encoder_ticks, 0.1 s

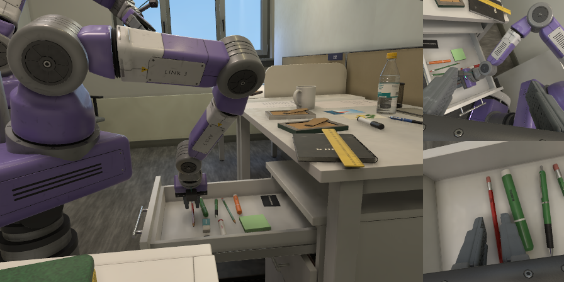R joints 35 80 21 111 12 -27 85, 425 -74 37, 37 37 -85, 71 -71 0, 22. L joints -5 21 -7 94 37 76 100, 441 65 540, -10 -80 -59, -89 -19 41, 94. Torso joints 104. Camera -202 -703 466, 74 63 -25, 64 -77 -4
2444,2953,2285,3312,2189,1737,3017,22,1993,2291,1968,3118,2469,2918,3185,94,104

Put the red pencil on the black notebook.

2454,2980,2282,3286,2173,1741,3012,22,1993,2291,1968,3119,2469,2918,3184,94,103
